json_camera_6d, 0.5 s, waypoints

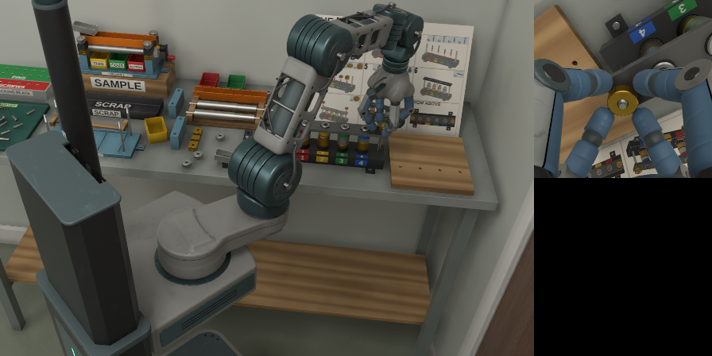R 290 -134 1465, -3 76 65, -13 -65 75, 33, tips 0 -26 157, 26 0 157, 0 26 157, -25 0 158. Base. Camera 963, 3 -76 -65
{"arm": {"position": [0.290, -0.134, 1.465], "rotation": [-0.991, 0.065, -0.119, -0.133, -0.649, 0.749], "gripper": 0.033, "thumb": [0.000, -0.026, 0.157], "index": [0.026, 0.000, 0.157], "middle": [0.000, 0.026, 0.157], "ring": [-0.025, 0.000, 0.158]}, "base": [0.000, 0.000, 0.000]}

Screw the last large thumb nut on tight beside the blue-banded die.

{"arm": {"position": [0.290, -0.134, 1.465], "rotation": [-0.300, 0.616, -0.729, -0.954, -0.217, 0.209], "gripper": 0.033, "thumb": [0.000, -0.026, 0.157], "index": [0.024, 0.000, 0.157], "middle": [0.000, 0.024, 0.157], "ring": [-0.026, 0.000, 0.158]}, "base": [0.000, 0.000, 0.001]}
